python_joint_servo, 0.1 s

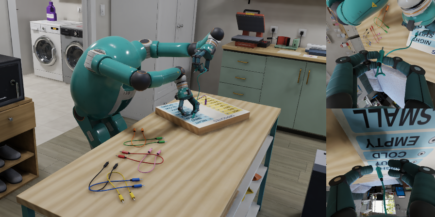R joints 104 38 -74 103 54 -98 16, 560 -47 67, 49 -19 -85, 35 94 -1, 30, tips 0 -24 129, 12 22 131, -12 23 130. L joints 111 42 -45 69 113 -82 -55, 575 -49 316, -8 -73 -68, 32 62 -71, 3, tips 0 12 130, 12 -10 132, -12 -5 130. Torso joints 395. Base. Camera 1199 -1539 705, -45 82 -35, 87 49 6
right.servo_j([1.817, 0.671, -1.298, 1.797, 0.941, -1.707, 0.279])
right.gripper.move(0.030)
right.move_thumb(0.000, -0.024, 0.129)
right.move_index(0.012, 0.022, 0.131)
right.move_middle(-0.012, 0.023, 0.130)
left.servo_j([1.944, 0.726, -0.780, 1.197, 1.977, -1.438, -0.956])
left.gripper.move(0.003)
left.move_thumb(0.000, 0.012, 0.130)
left.move_index(0.012, -0.010, 0.132)
left.move_middle(-0.012, -0.005, 0.130)
torso.move(0.395)
base.move(0.000, 0.000, 0.000)

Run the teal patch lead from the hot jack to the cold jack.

right.servo_j([1.812, 0.682, -1.236, 1.749, 1.064, -1.695, 0.211])
right.gripper.move(0.029)
right.move_thumb(0.000, -0.023, 0.129)
left.servo_j([1.973, 0.716, -0.775, 1.181, 1.979, -1.452, -0.939])
left.gripper.move(0.000)
left.move_thumb(0.000, 0.007, 0.128)
left.move_index(0.012, -0.001, 0.126)
